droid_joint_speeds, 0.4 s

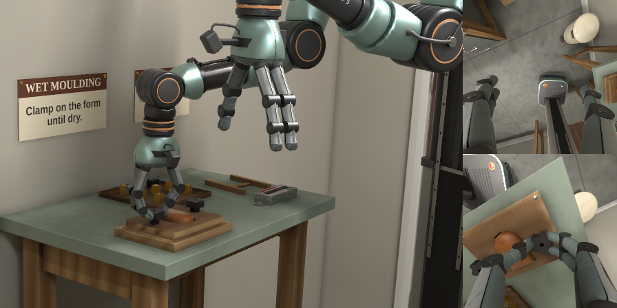R joints 17 -3 63 -3 -81 1, 503 -213 61, 0 -1 -100, 100 2 0, 19, tips 0 -17 145, 12 18 146, -12 19 146. L joints 33 -3 83 -3 -116 90, 569 215 295, 0 0 -100, 0 -100 0, 126, tips 0 75 145, 12 -74 147, -12 -74 147. Torso joints 945. Base. Camera 1120 1073 469, -51 -84 -20, -86 51 5

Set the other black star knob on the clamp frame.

[0.01, 0.00, -0.01, 0.00, 0.00, 0.00, 0.77, 0.000, -0.042, 0.012, 0.000, 0.039, 0.008, 0.000, 0.038, 0.008, 0.00, 0.00, 0.00, 0.00, 0.00, 0.00, 0.00, 0.000, 0.000, 0.000, 0.000, 0.000, 0.000, 0.000, 0.000, 0.000, 0.000, 0.000, 0.000, 0.000]
